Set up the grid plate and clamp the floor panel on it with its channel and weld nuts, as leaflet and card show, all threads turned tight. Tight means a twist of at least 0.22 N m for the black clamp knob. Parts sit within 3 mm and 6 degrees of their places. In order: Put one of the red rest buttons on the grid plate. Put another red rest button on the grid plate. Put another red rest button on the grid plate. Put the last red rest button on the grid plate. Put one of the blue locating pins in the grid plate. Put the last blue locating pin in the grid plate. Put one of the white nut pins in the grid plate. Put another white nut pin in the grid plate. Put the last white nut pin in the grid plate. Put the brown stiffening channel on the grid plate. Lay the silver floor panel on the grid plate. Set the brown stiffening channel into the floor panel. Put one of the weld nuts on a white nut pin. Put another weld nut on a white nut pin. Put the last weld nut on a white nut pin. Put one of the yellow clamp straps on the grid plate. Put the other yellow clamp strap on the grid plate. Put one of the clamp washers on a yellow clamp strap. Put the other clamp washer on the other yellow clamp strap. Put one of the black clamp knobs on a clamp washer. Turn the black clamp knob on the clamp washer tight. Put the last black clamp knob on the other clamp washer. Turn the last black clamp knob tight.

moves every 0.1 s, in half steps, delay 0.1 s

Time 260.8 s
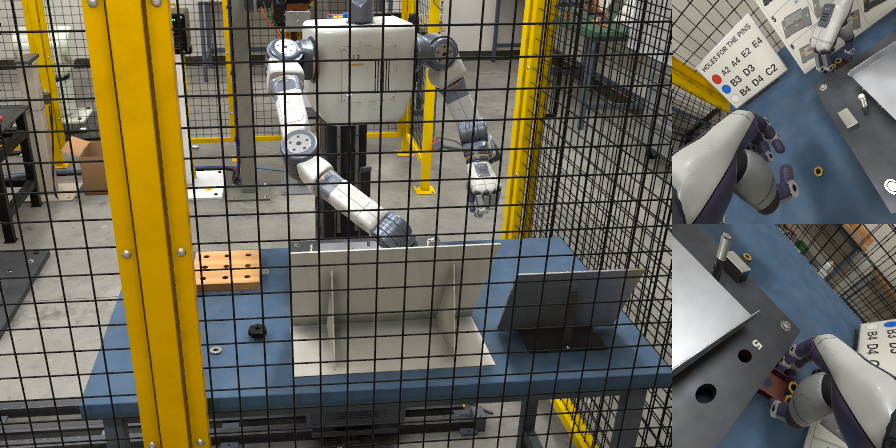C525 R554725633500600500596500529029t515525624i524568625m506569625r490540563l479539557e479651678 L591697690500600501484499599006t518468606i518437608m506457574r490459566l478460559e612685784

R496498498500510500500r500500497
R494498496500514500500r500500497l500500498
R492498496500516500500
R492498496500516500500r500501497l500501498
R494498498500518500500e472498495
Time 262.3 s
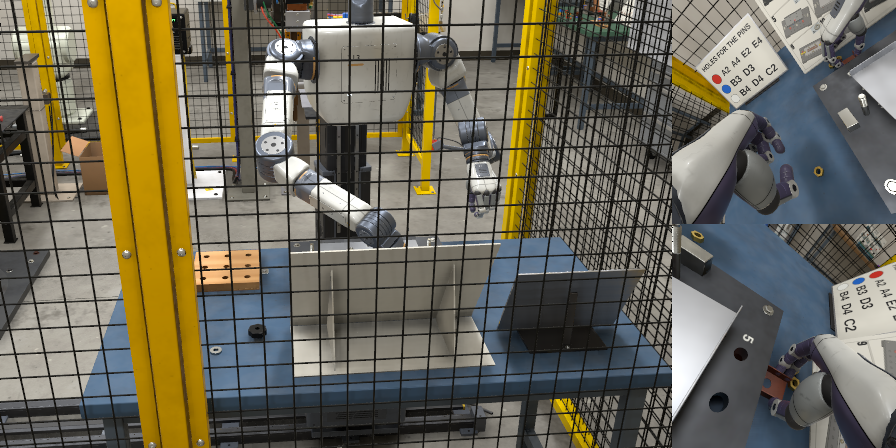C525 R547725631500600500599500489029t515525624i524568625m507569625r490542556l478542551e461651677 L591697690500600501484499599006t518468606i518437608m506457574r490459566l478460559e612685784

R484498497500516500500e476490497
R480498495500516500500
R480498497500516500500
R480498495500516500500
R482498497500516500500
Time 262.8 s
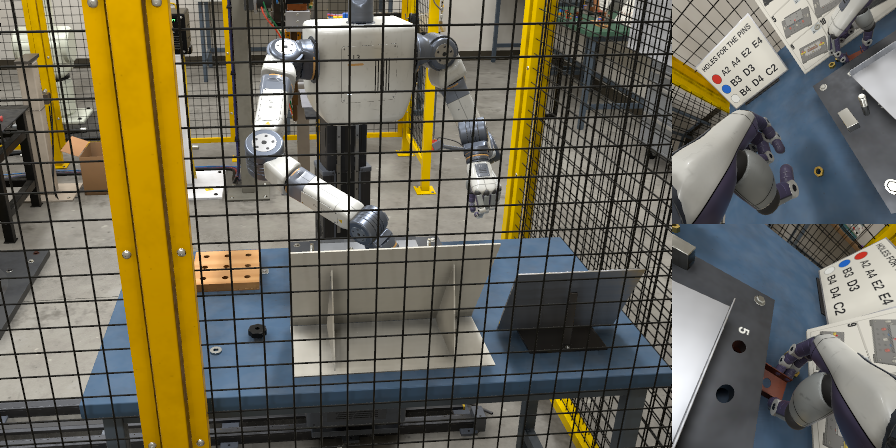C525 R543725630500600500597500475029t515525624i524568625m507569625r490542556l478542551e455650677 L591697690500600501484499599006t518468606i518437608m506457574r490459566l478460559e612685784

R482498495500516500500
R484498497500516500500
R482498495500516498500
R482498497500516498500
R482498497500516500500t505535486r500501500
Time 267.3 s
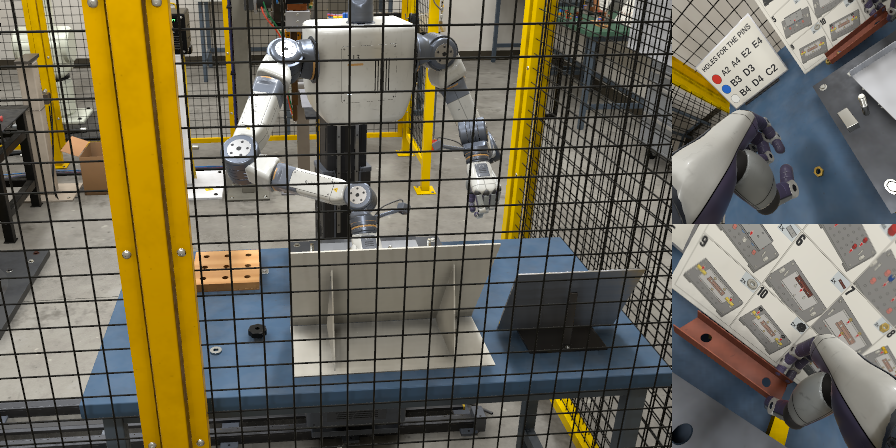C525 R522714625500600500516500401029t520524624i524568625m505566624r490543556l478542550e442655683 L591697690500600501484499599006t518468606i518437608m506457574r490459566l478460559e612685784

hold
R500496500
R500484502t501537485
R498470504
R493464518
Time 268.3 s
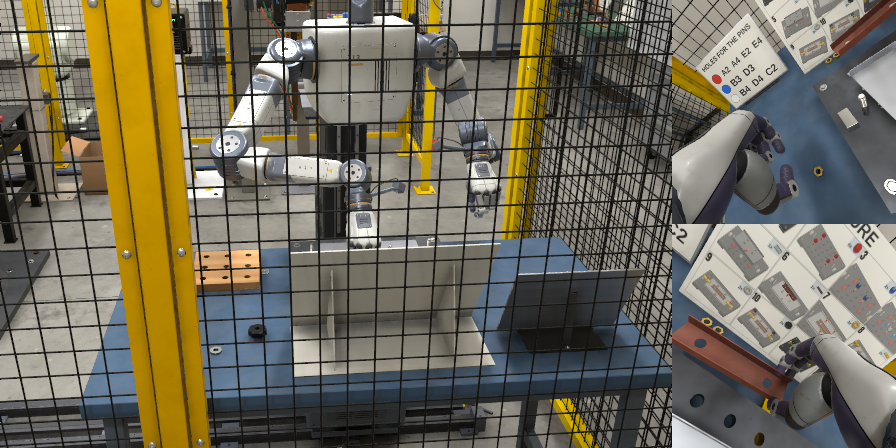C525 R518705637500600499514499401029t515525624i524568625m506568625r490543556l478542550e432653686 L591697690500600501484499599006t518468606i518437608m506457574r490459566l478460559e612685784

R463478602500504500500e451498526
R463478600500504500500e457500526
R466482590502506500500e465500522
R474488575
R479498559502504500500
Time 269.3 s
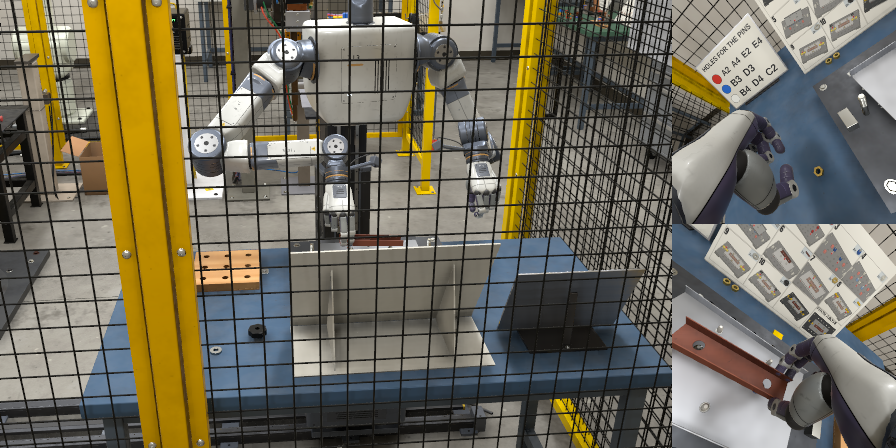C525 R506703670500600500508500400029t515525624i524568625m506569625r490543556l478542550e420655695 L591697690500600501484500599006t518468606i518437608m506457574r490459566l478460559e612685784

hold
hold
R498500500502502496500
R498502498501504490500
R498506498501504490500
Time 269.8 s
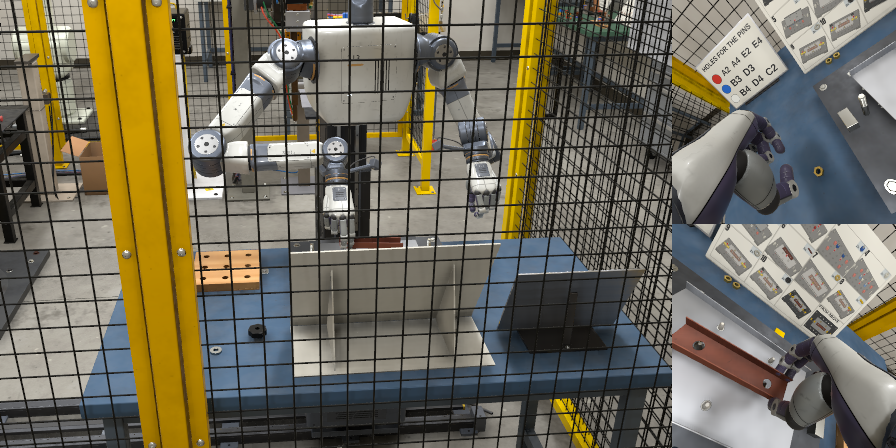C525 R506705670502600501507501400029t515525624i524568625m506569625r490543556l478542550e418655696 L591697690500600501484499599006t518468606i518437608m506457574r490459566l478460559e612685784

R498508500502502494500
R500514500
R500522500
R500528502
R500530502e500504504
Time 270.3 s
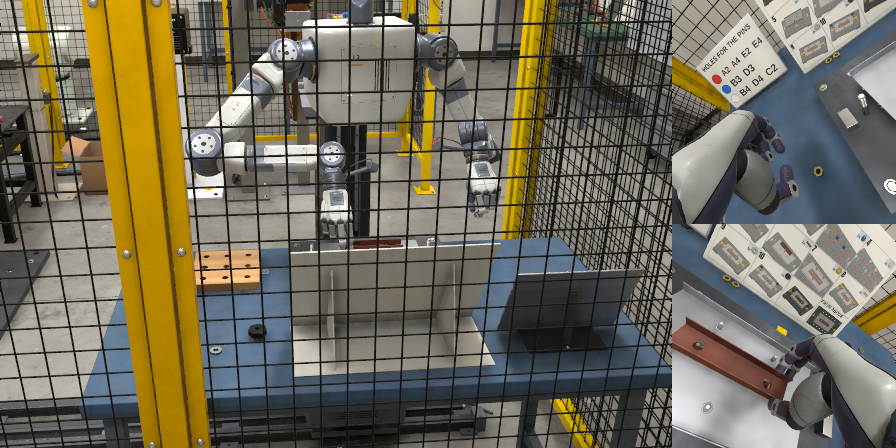C525 R505708670506600502506501400029t515525624i524568625m506569625r490543556l478542550e417656698 L591697690500600501484499599006t518468606i518437608m506457574r490459566l478460559e612685784

R500520500
Rt505536486m499483494
hold
hold
Rt503528491i498487497m499487496
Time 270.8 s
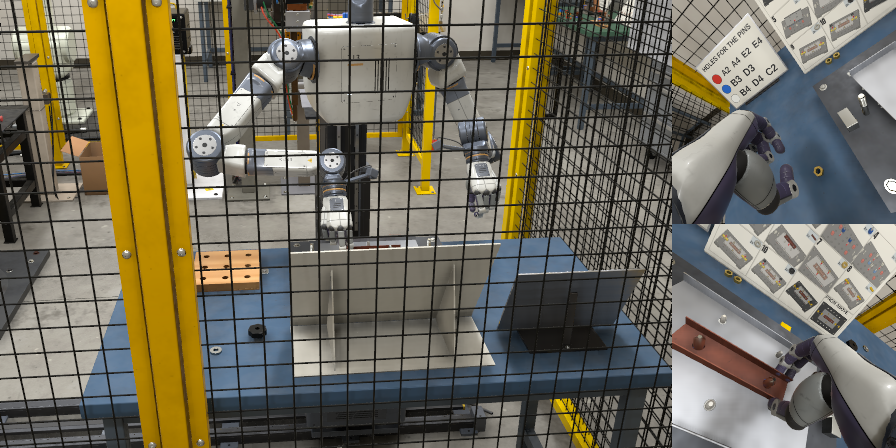C525 R505711670506600501506501400029t515525624i524568625m506568625r490543556l478542550e418656698 L591697690500600500484500599006t518468606i518437608m506457574r490459566l478460559e612685784

Rt501510498i499495499m500496499
Rt500499500i500501500m500501500
Rt500497500i500503500m500503500
Rt500496500i500505500m500505500
Rt500493500i500508500m500508500r500499502l500498504
Rt500495500i500505500m500508500r500498506l500499503
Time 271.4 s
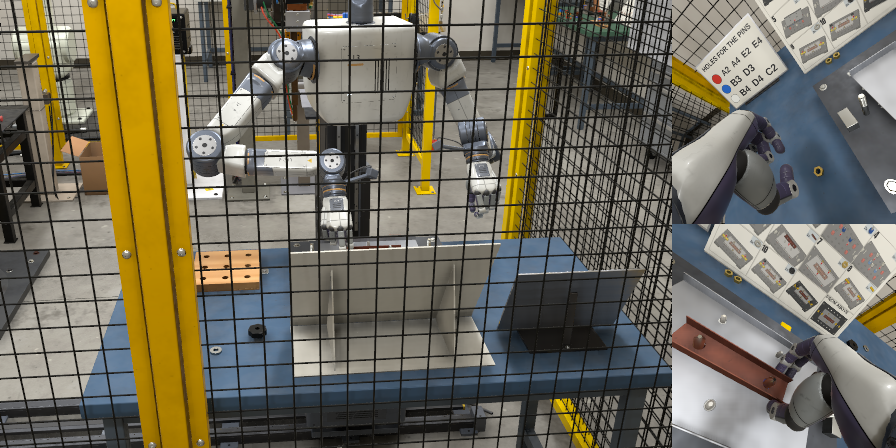C525 R505712670506600501506501400039t515519624i524574625m506572625r490543556l478541551e418656698 L591697690500600501484499599006t518468606i518437608m506457574r490459566l478460559e612685784

Rt500498500i500501500m500508501r500499504l501498506
R500498500t500501500i500499500r500499503l500499503
R500486500r500500502
R502470496l500500502
R507458484496500500500m500497500r500500502
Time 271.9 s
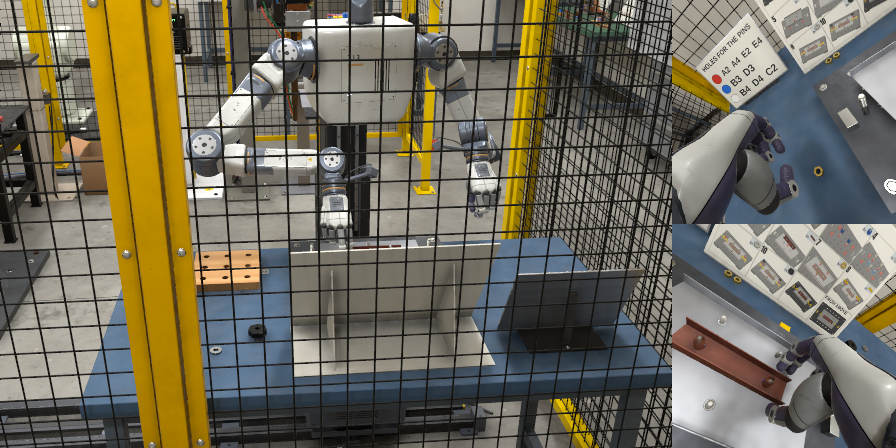C525 R505709670506600501506501400045t515518624i524575625m506580626r490541562l478539556e417656698 L591697690500600501484499599006t518468606i518437608m506457574r490459566l478460559e612685784

R510456469490500501500m500496500r500500502
R516468455486500501500m500496500r500500502l500500502
R521482445482500501500r500500502
R525496431478500501500e527502481
R528500420476500501500r500499501l501500501e531502478
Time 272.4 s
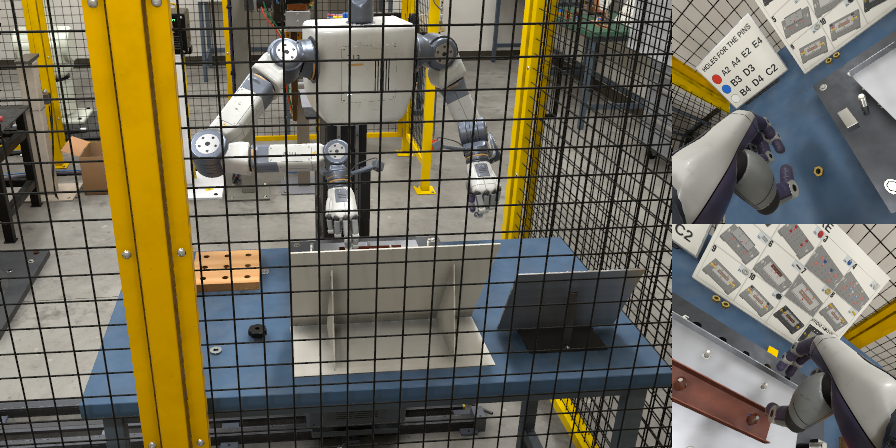C525 R509702659505599490506490401043t515518624i524575625m506576626r490541565l478539559e421655695 L591697690500600501484499599006t518468606i518437608m506457574r490459566l478460559e612685784

R530502410472500501500r500499501e535504480
R533502406470498500500e539510482
R535502402470498500500e541510482
R533502404470500500500e543510484
R530504418474500499500e541510488
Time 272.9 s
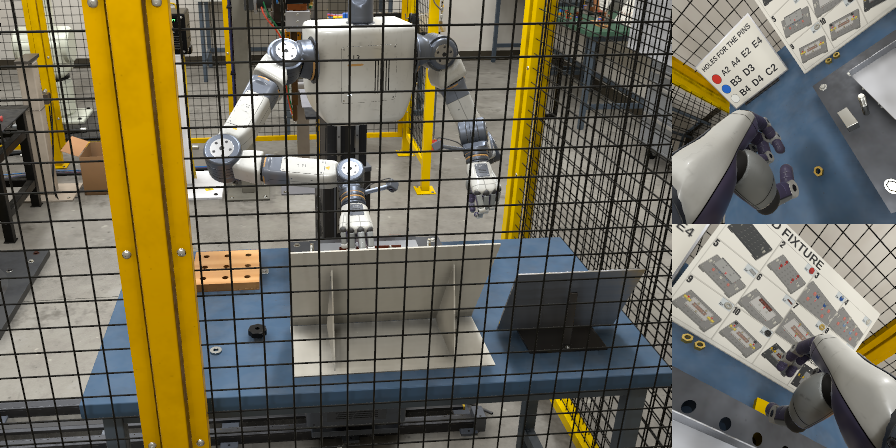C525 R517702634505594467507466406043t515518624i524575625m506576626r490540566l479539560e430657689 L591697690500600501484499599006t518468606i518437608m506457574r490459566l478460559e612685784

R525508433478500501500e536510490
R519518445480500501500e534512494
R516528455484500499500
R511536471490500499500
R505536488
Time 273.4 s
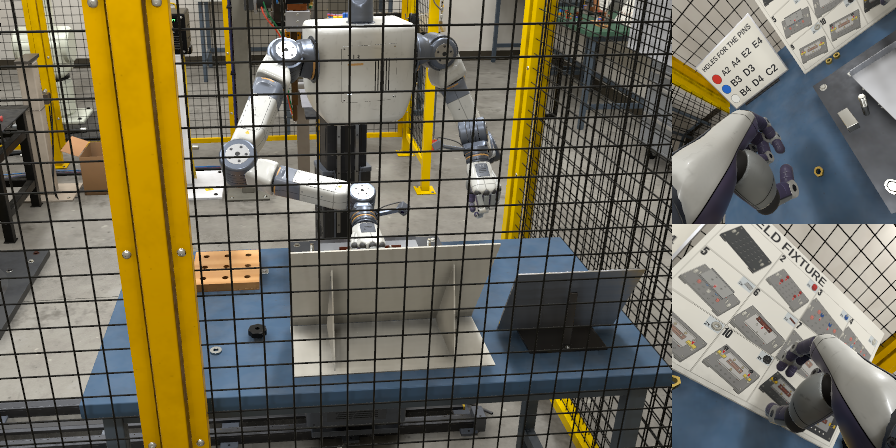C525 R523707618504587451507451413043t515518624i524575625m506576626r490540566l479539560e441660687 L591697690500600501484499599006t518468606i518437608m506457574r490459566l478460559e612685784

R502524498
hold
hold
hold
R500506492
R499512486
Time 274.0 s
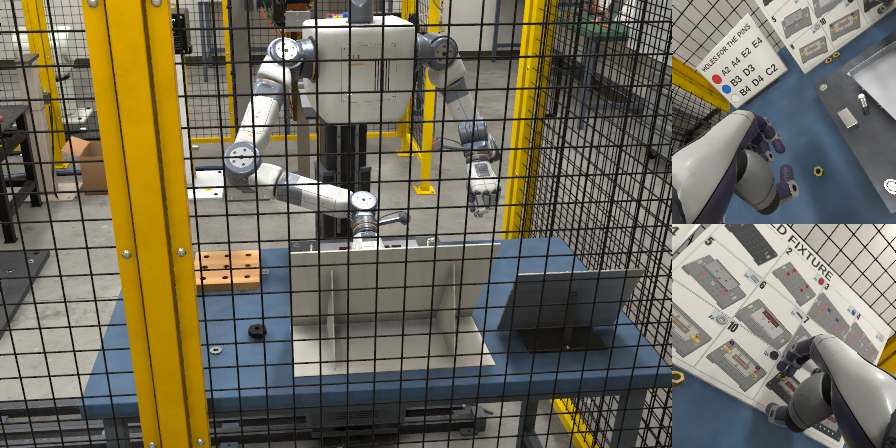C525 R523710617505587450507450414043t515518624i524575625m506576626r490540566l479539560e442662688 L591697690500600501484499599006t518468606i518437608m506457574r490459566l478460559e612685784

R501516480
R503514480
R503510476
R503508472
R502504466e515492487
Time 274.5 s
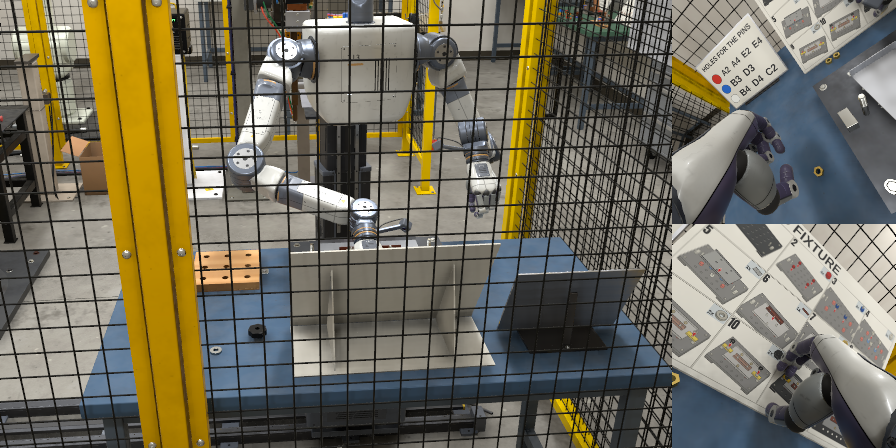C525 R524714612504587450507450414043t515518624i524575625m506576626r490540566l479539560e445662687 L591697690500600501484499599006t518468606i518437608m506457574r490459566l478460559e612685784

R502502466
R503494480
R500490502
R497482518
R497480524
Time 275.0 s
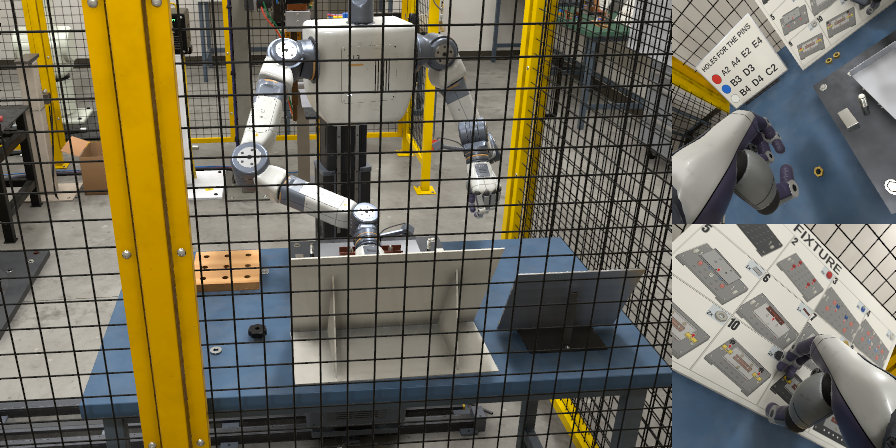C525 R524713608505587450507450414043t515518624i524575625m506576626r490540566l479539560e446660686 L591697690500600501484499599006t518468606i518437608m506457574r490459566l478460559e612685784

R499486518
hold
hold
hold
R488496509502498500500 L500512500t499505500i499496500
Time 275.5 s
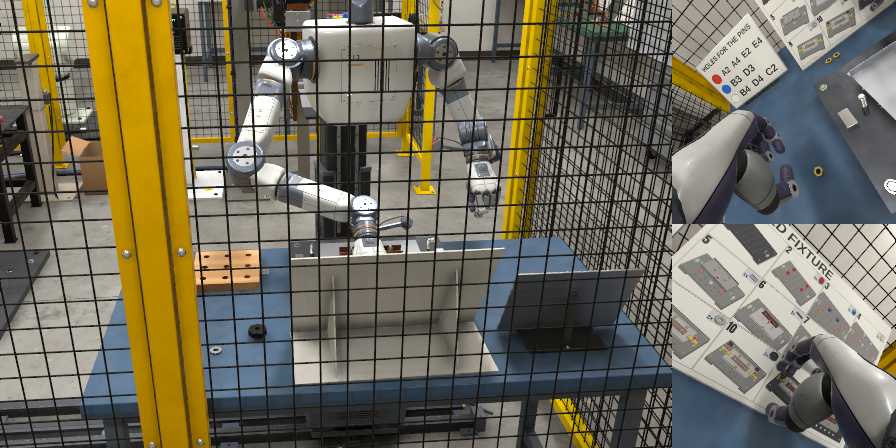C525 R524710610504587450506450414043t515518624i524575625m506576626r490540566l479539560e444660686 L591697690500600501484499599006t518468606i518437608m506457574r490459566l478460559e612685784

R473490517504494502500 L502528498500502500500
R445484531508492502500 L502554498500504500500
R426478542512488501500e407460515 L502574496500504500500t500502500
R414476550516486501500e395448521 L502586496498504500500
R411474553516486503500e395442527 L504584494498504500500
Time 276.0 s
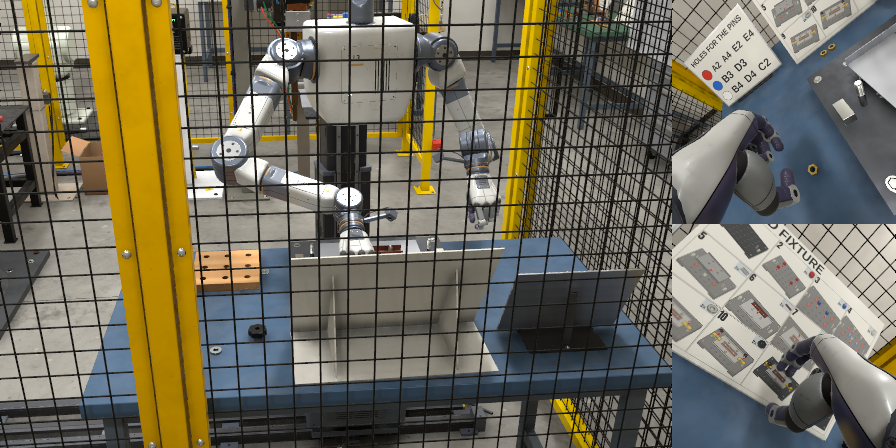C525 R512707618507590456513456411043t515518624i524575625m506576626r490540566l479539560e426653689 L591709689500600501486499599013t517473606i517433608m506457574r490459566l478460559e611685790

R409476555516486503500e400438535 L504568496
R409476555516486503500 L502546496500502500500
R413476552516486503500 L500520498
R418478550516486503500
R436484539512490503500
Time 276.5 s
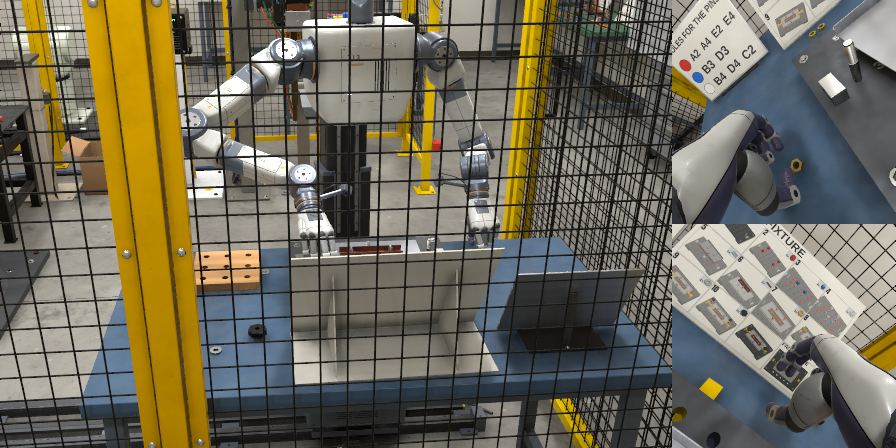C525 R491701631508595469524467409043t515518624i524575625m506576626r490540566l479539560e406640698 L592722688500600500488500599014t517473606i517433608m506457574r490459566l478460559e609686792

R459492524508494504500
R481498511506496502500
hold
hold
L500500500
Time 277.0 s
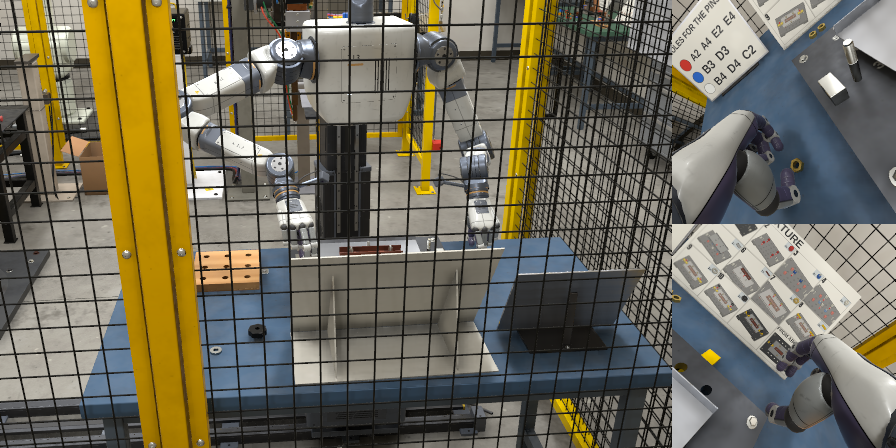C525 R482699637508597476530474408043t515518624i524575625m506576626r490540566l479539560e398632704 L592722688500600500488500599014t517473606i517433608m506457574r490459566l478460559e609686792

L500502500
L500512500
R500500500 L500522500
L498532500
L498538500
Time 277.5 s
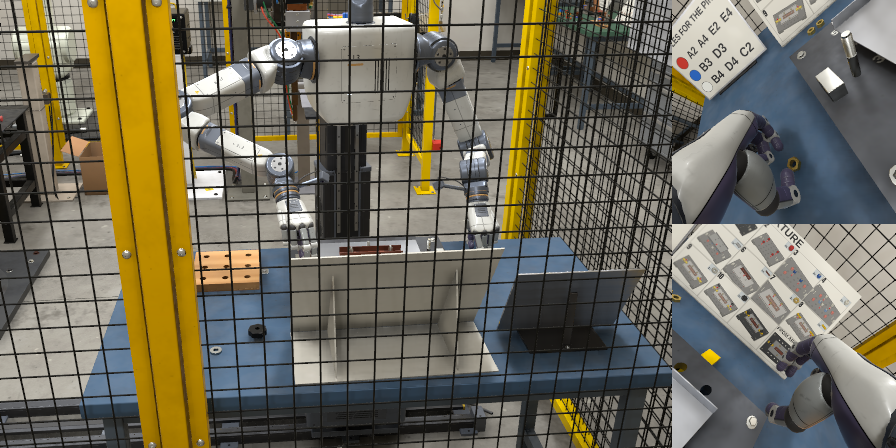C525 R481699637508597476530474408043t515518624i524575625m506576626r490540566l479539560e398632704 L592726688500600500488500599014t517473606i517433608m506457574r490459566l478460559e608686793

L500534500
L500524500
L500512500
hold
hold
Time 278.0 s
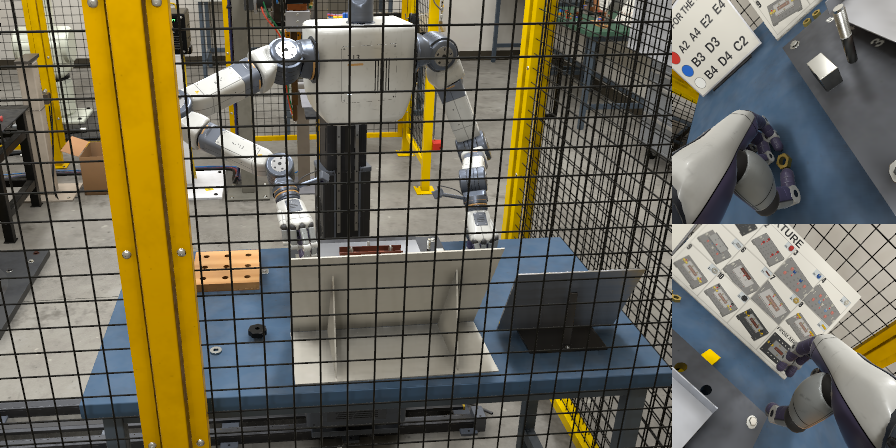C525 R481699637508597476530474408043t515518624i524575625m506576626r490540566l479539560e398632704 L592730688500600500488500599013t517473606i517433607m506457574r490459566l478460559e607686793

Lt500495500i500504500
hold
Li500504501
Li500504501
Li500504501
Lt500502500i500504500
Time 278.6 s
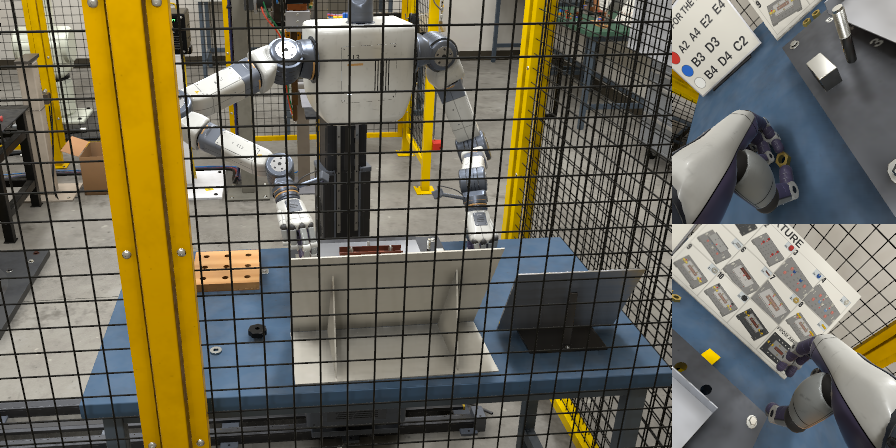C525 R481699637508597476530474408043t515518624i524575625m506576626r490540566l479539560e398632704 L592730688500600500488500599007t517469606i518437607m506457574r490459566l478460559e607686793

Li500500501
Lt500499499i500501499m500500499r500500499l501500500
Lt501496499i501503499m500500497r500500497l501500498
hold
L500500502m500500497r500500497l501500497
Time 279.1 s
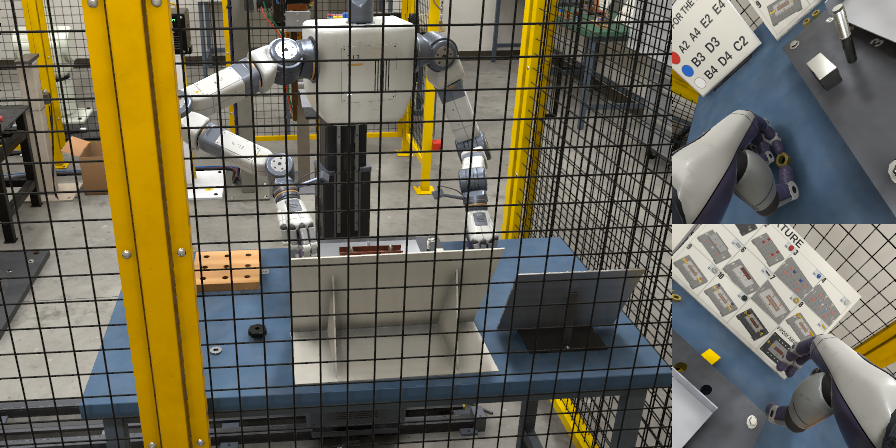C525 R481699637508597476530474408043t515518624i524575625m506576626r490540566l479539560e398632704 L592730688500600500488500599005t517468606i518439607m506457572r490459564l479460558e607686793

L500490502t500497499m500500497r500500497
L500468500i500504499m500500497l500500498
L500438498t500497499m500500497r500500497l500500498
L490418499500506500500
L472410499500516500500m500500497r500499497l500499498
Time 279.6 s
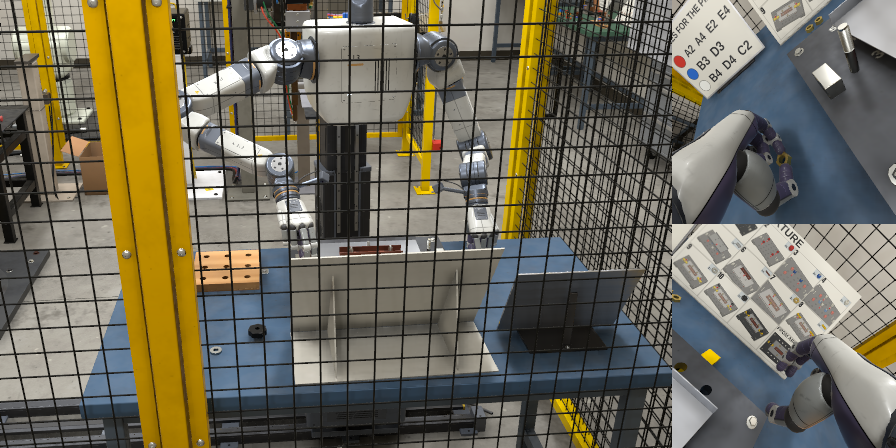C525 R481699637508597476530474408043t515518624i524575625m506576626r490540566l479539560e398632704 L592722688500600500488500599005t518468606i518439608m506457568r490460560l479460555e610686791

L456418496500528500500
L446446495500534500500
L440472495500538500500m500499499r499499499l500499499
L434488495500540500500
L434496495500540500500
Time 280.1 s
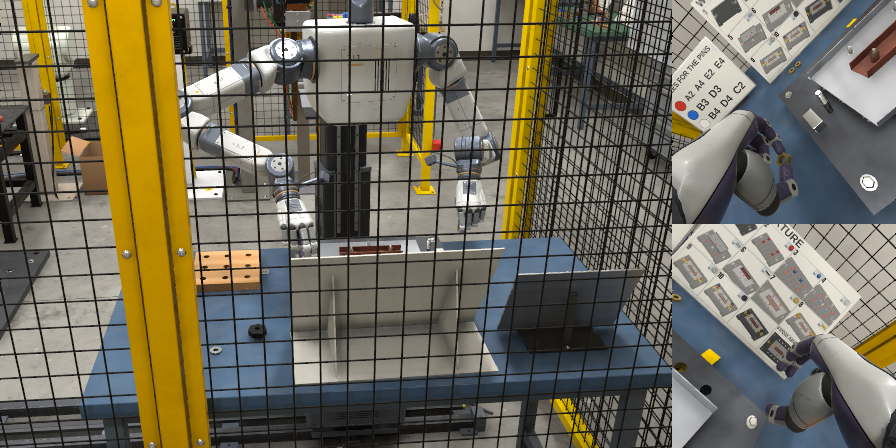C525 R481699637508597476530474408043t515518624i524575625m506576626r490540566l479539560e398632704 L579707687500600500516500599005t518468606i518439608m506456565r490458558l478459553e614684783

L434502495500538502500
L434504495500540502500
L434502493500540500500
L434502493500540500500
L432502495500542502500
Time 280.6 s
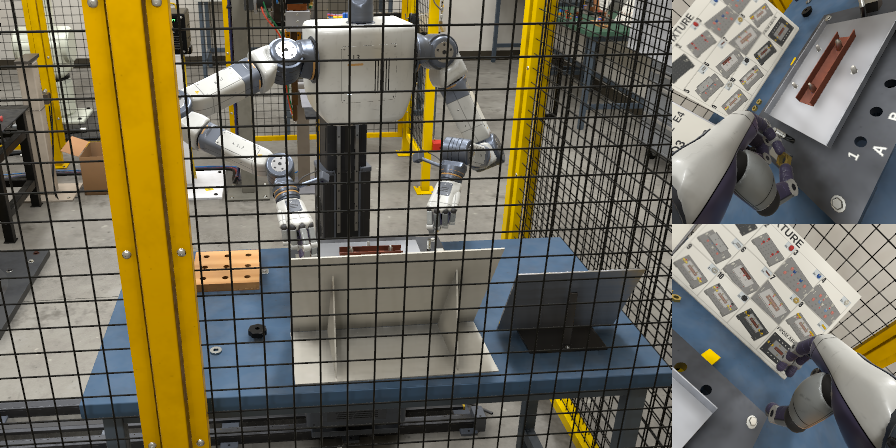C525 R481699637508597476530474408043t515518624i524575625m506576626r490540566l479539560e398632704 L562707686501600500549500587005t518468606i518439608m506456565r490458558l478458552e613684773

L434504495502540502500
L434502495500540500500
L432502493500540500500
L434504495500540500500
L434504495500540502500
